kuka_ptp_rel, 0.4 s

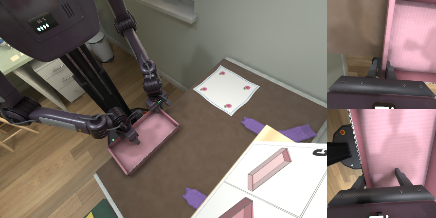R joints 1 14 -39 88 -48 -74 -3, 313 -49 27, 0 0 -100, 100 0 0, 77. L joints -22 11 -16 101 -15 -76 34, 297 153 27, 1 0 -100, 0 -100 0, 23. Torso joints 871. Base. Camera 701 -61 736, -46 28 -84, 68 72 -14

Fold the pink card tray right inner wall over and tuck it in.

R: PTP_REL {A1 0.03, A2 0.05, A3 -0.12, A4 -0.03, A5 0.11, A6 0.07, A7 0.00}
R: GRIP(75.9)
L: PTP_REL {A1 -0.35, A2 -0.15, A3 0.18, A4 1.12, A5 -0.13, A6 -0.85, A7 -0.02}
L: GRIP(24.4)
